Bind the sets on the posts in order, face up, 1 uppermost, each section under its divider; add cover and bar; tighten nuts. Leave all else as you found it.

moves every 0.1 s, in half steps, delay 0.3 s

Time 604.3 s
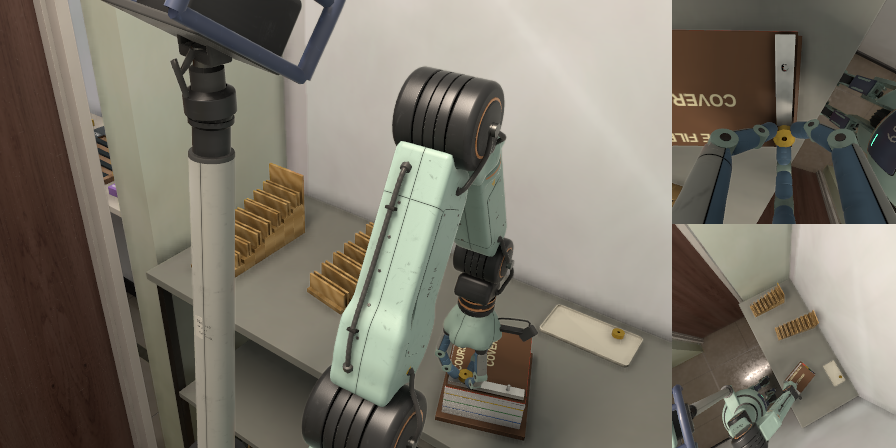C532 R556711466500600500424500435018t500483645i515508645m485509646e530575427

R500498500500620500500t500519490i475489484m525484482
R500498500500618500500t500520489i474488483m526484481
R500498500500618500500
R499498502502620501500t500519489
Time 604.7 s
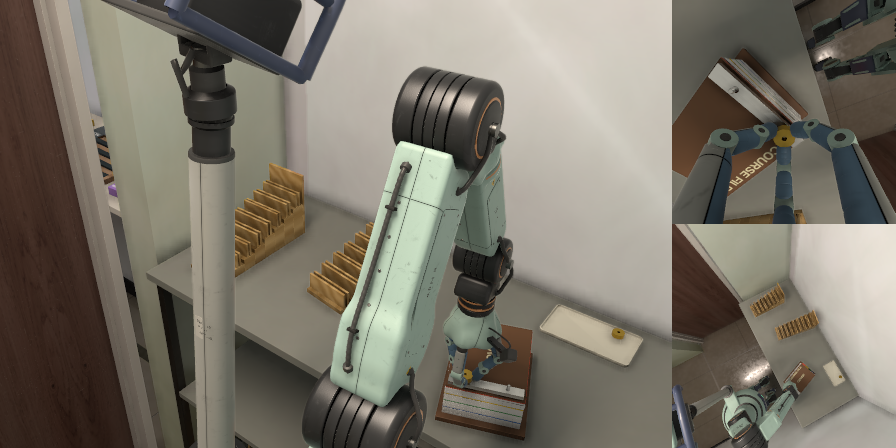C532 R556711466500600500403500526018t500483645i515508645m485508646e530575427

R501498503502620501500i475489484m525484482
R502498501500620500500
R501498503500618500500
R501498503502620501500
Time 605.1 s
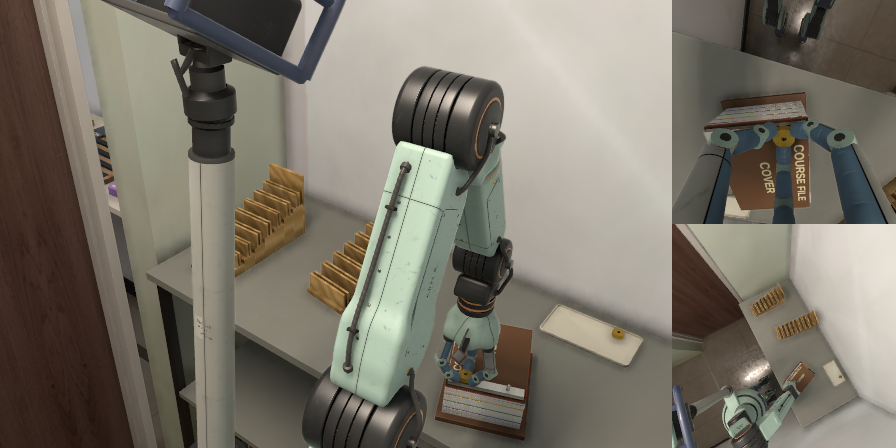C532 R556711466500600500461500592018t500483645i515507645m485508646e530575427

R502498501502618501500
R502498501500618500500i474490483m526484481
R502498501500618500500
R502498501502618501500
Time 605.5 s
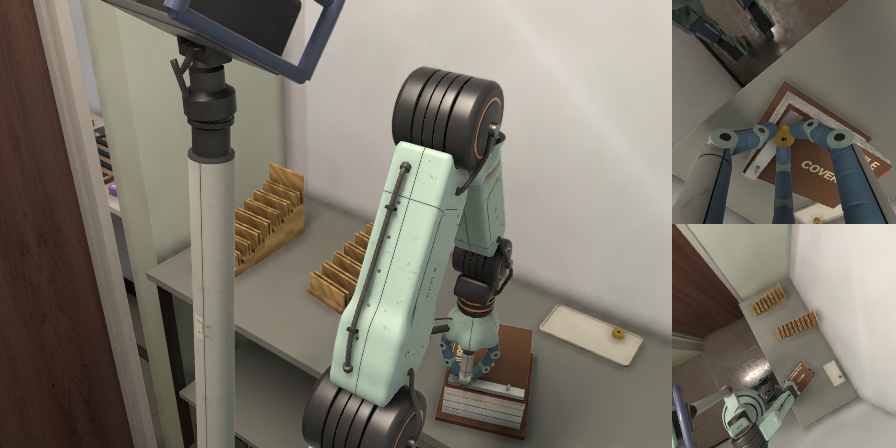C532 R556711466500600500537500593018t500483645i515507645m485508646e530575427

R502498501502618501500
R502498501500618500500
R502498501500618500500
R500498500502620501500
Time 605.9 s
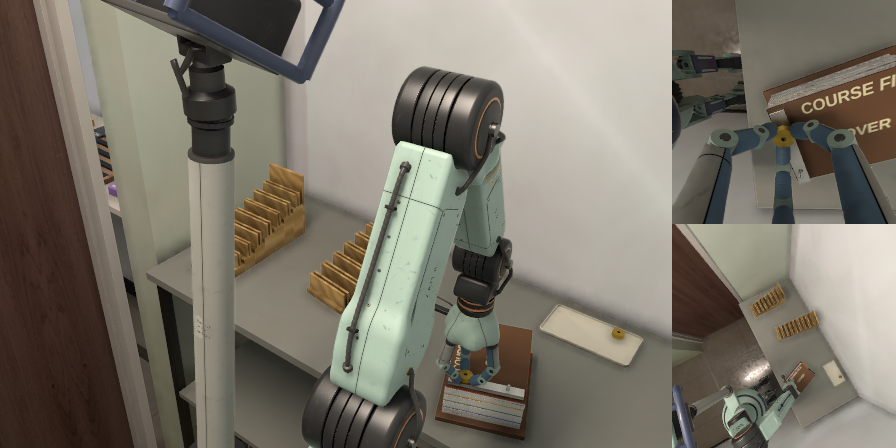C532 R556711466500600500598500518018t500483645i514508645m485507646e530575427

R500498500502618501500
R500498500500618500500
R500498500500620500500
R500498500500618500500
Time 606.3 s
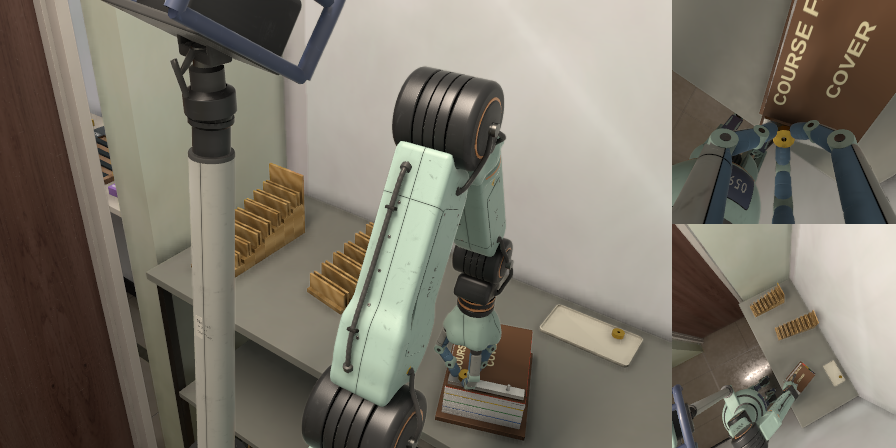C532 R556711466500600500576500434018t500483645i514508645m485507646e530575427

R500498500500618500500
R500498500500610500500t499515492i480491488m521487486
R500498500500570500500t500505498i493497497m508495497
Rt500499500i501500500m499500500
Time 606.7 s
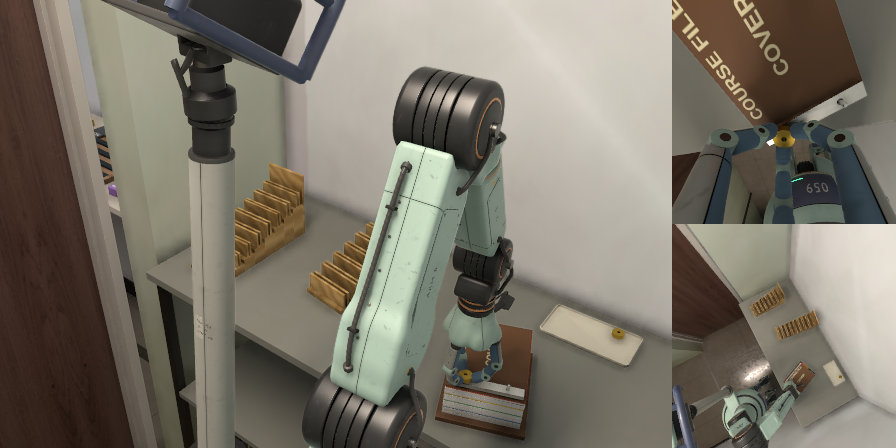C532 R556711466500600500507500400018t500483645i514508645m485508646e531575427

Rt500497500i502501500m498501500
R500500500500500500500t500495500i504502500m496502500
Rt500493500i505504500m494504499
Rt500495501i505503501m495504500
